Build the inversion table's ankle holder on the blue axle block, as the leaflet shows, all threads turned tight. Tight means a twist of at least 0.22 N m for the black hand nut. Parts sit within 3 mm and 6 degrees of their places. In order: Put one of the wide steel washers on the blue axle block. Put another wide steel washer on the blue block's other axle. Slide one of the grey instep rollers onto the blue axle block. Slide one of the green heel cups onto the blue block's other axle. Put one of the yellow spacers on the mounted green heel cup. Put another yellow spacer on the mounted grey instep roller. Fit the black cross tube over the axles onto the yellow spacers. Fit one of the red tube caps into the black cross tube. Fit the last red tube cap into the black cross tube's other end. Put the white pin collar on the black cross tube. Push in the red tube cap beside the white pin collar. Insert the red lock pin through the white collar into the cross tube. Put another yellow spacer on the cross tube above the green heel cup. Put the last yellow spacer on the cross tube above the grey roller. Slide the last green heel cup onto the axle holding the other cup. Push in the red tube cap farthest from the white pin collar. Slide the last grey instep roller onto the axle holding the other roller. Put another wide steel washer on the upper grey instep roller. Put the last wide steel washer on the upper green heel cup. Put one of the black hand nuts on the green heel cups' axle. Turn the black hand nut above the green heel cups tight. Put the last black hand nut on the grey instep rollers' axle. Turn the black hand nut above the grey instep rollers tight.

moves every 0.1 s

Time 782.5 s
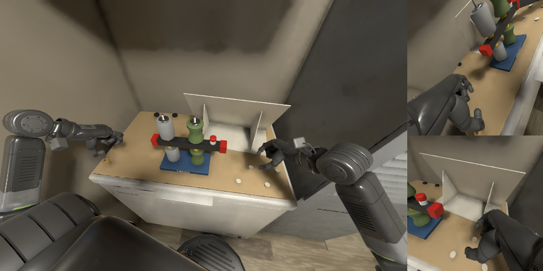C545 R550603321451587508515500599032t516515624i515579625m506543574r490540566l478539559e607607239 L408603333500600500438500422025t516481607i516425608m506457574r490460566l478461559e385604258 E523544

R502520500e501523504 L502520500e502523502
R501520500e502523505 L501519500e502523503
R501514500e502521508 L501514500e501521506
R501507500e501513506 L501507500e500513505
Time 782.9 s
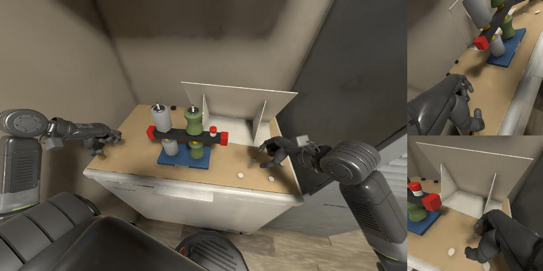C547 R549601318451587508515500599032t516515624i515579625m506543574r490540566l478539559e607606238 L407601330500600500438500421025t516481607i516425608m506457574r490460566l478461559e385603256 E523544

R501501500 L501500500
hold
L501500499
hold
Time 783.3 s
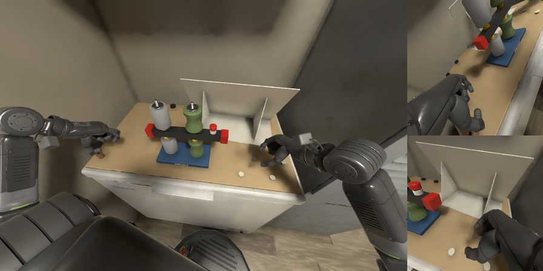C547 R548600317451587508515499599032t516515624i515579625m506543574r490540566l478539559e607606238 L406600329500600500438500422025t516481607i516425608m506457574r490460566l478461559e384603256 E523544

hold
Lt501501501i500498502m500500501
R501500500 Lt501505509i500491511m499498514
Lt501515516i501480516m498488534
Lt500525514i505475512m499458546
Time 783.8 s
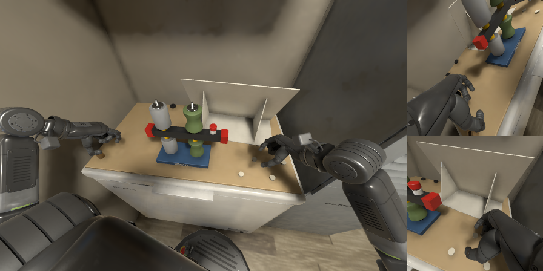C547 R548600317451587508515500599032t516515624i515579625m506543574r490540566l478539559e607606238 L406600329500600500438500422038t517487616i516414620m505455591r490460566l478461559e384603256 E523544

Lt499524507i506483505m501445534
Li506494501m502452515
Lt499506499i503496500m501474502
Lm500489500
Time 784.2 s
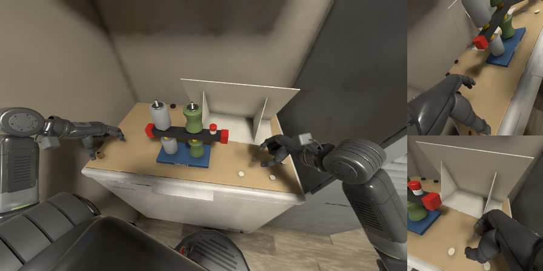C547 R548600317451587508515500599032t516515624i515579625m506543574r490540566l478539559e607606238 L406600329500600500438500422096t516511623i523397625m506397625r490460566l478461559e384603256 E523544

Lt499501500
Lt499501500
hold
Li500502501m500501500
L502499507499498499500t500495501i500510501m500506500e496495502
